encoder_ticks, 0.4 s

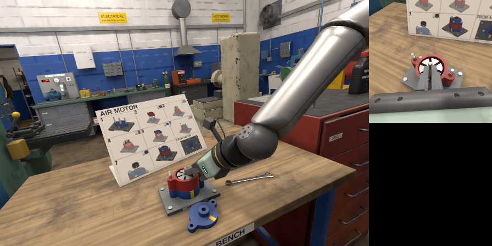R joints 60 31 41 117 58 -37 124, 569 -329 96, 56 -60 -57, -73 -69 0, 4. Torso joints 464. Base. Camera 623 102 377, -11 -95 -29, -98 15 -11
2728,2404,2520,3374,2708,1629,3454,4,464,0,0,2048

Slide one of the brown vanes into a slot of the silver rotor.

2728,2410,2519,3376,2700,1625,3461,0,464,0,0,2048
